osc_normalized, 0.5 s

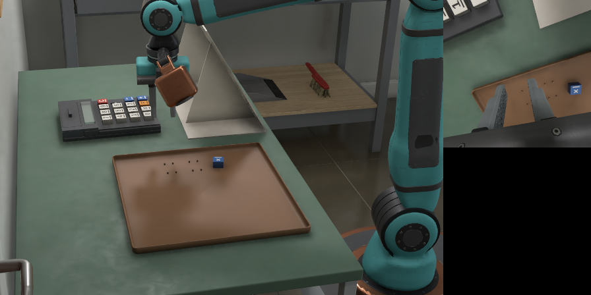R 627 -104 107, 0 -1 -100, -100 9 0, 31. Base. Camera 821 1364 791, -19 -86 -46, -98 21 2

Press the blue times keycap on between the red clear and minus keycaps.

[-0.479, 0.369, -0.177, -0.004, 0.001, -0.115, 0.44, 0.000, 0.000, 0.000]
